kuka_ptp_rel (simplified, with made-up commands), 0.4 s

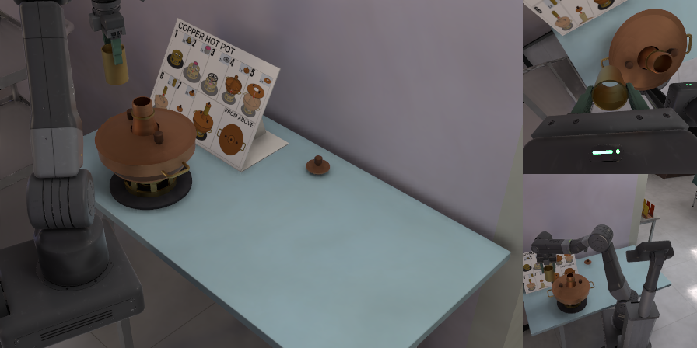R joints -67 30 73 0 77 67, 318 449 340, 0 0 -100, 0 -100 0, 59. Torso joints 491. Base. Camera -101 -1224 1262, 35 71 -61, 89 -45 0

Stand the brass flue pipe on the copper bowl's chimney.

PTP_REL {A1 6.23, A2 -8.64, A3 9.20, A4 0.00, A5 -0.56, A6 -6.23}
GRIP(48.6)
